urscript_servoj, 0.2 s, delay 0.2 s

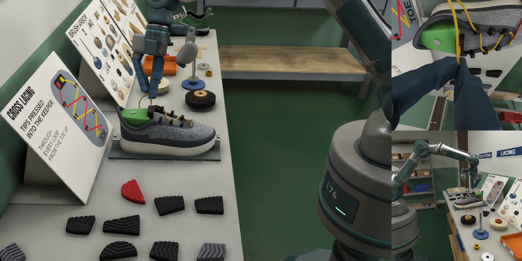R joints 31 37 74 27 69 -96, 644 -246 1026, 25 34 -91, -82 58 -1, 0. Torso joints 118. Base. Camera 849 650 1502, -29 -79 -54, -94 34 2
servoj([0.5396, 0.6377, 1.2898, 0.4671, 1.2045, -1.6676])
rq_move(255)
set_torso([0.118])
set_base([0.000, 0.000, 0.0000])

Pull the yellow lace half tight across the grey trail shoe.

sync()
